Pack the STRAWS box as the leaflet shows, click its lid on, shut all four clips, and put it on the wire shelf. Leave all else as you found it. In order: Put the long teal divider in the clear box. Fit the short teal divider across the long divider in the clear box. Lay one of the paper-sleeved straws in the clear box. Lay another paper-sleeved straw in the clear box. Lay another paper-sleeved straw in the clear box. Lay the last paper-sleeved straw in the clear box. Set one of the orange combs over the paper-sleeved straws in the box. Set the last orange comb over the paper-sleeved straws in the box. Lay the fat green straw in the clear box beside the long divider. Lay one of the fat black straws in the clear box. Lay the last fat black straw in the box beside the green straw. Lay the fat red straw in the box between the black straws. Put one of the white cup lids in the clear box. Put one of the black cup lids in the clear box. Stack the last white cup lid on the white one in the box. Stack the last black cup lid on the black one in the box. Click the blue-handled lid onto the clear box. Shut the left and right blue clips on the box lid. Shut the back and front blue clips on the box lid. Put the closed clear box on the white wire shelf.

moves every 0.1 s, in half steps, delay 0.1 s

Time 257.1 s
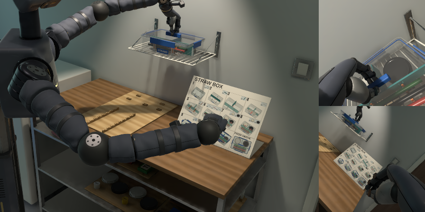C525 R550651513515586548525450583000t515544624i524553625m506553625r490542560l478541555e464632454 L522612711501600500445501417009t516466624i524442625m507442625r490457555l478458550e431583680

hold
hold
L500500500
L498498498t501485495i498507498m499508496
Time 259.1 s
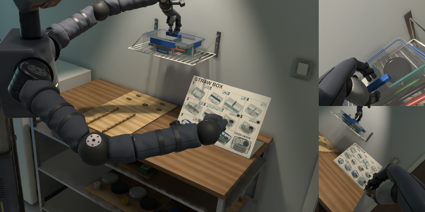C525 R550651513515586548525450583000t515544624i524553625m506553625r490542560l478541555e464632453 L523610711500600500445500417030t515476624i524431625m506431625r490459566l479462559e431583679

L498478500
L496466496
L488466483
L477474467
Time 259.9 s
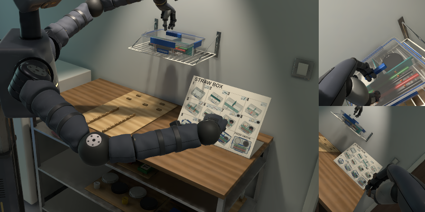C525 R550651513515586548525450583000t515544624i524553625m506553625r490542560l478541555e464632454 L511602695501600501445501417030t515476624i524431625m506431625r490460566l479462559e421579684

L441494411
L443494413
L446496420
L450496426
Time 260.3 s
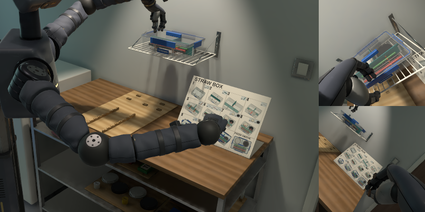C525 R550651513515586548525450583000t515544624i524553625m506553625r490542560l478541555e464632454 L499601676501600501445502417030t515476624i524431625m506431625r490460566l479462559e414578687

L462498446
L476498463e494488497
L488500481
hold
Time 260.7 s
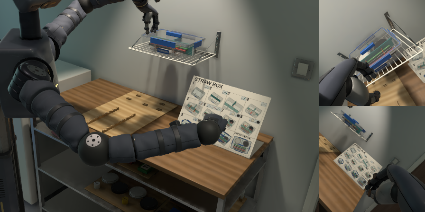C525 R550651513515586548525450583000t515544624i524553625m506553625r490542560l478541555e464632454 L493600668501600501445501417030t515476624i524431625m506431625r490460566l479462559e412576687

hold
hold
hold
hold
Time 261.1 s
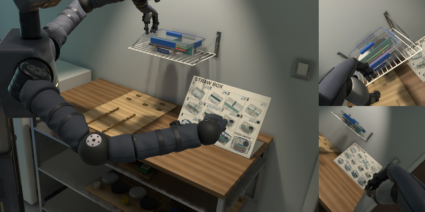C525 R550651513515586548525450583000t515544624i524553625m506553625r490542560l478541555e464632454 L493600668500600500445500417030t515476624i524431625m506431625r490460566l479462559e412576687

hold
hold
hold
hold
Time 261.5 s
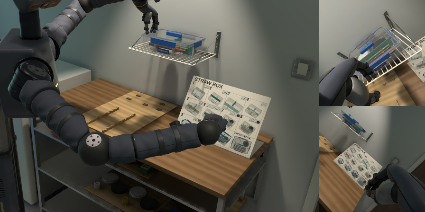C525 R550651513515586548525450583000t515544624i524553625m506553625r490542560l478541555e464632454 L493600668500600500445500417030t515476624i524431625m506431625r490460566l479462559e412576687

hold
hold
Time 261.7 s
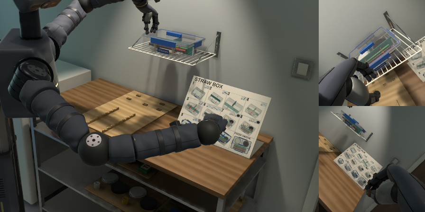C525 R550651513515586548525450583000t515544624i524553625m506553625r490542560l478541555e464632454 L493600668500600500445500417030t515476624i524431625m506431625r490460566l479462559e412576687

hold
hold
hold
hold
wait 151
done
